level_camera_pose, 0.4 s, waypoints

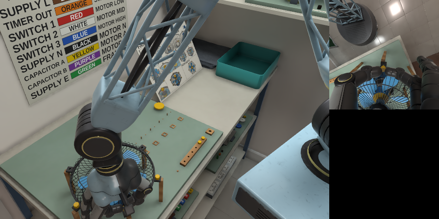R -92 603 352, 8 100 3, -90 9 -42, 5, tips 0 -17 159, 30 95 176, 0 12 161, -30 95 176. Base. Camera 763, 1 63 78, 100 -2 0
R477651338508600503410509458005t500500500i500500500m500500500r500500500 B500500500

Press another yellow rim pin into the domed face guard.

R477653338508600503410509458000t500514491m500479486
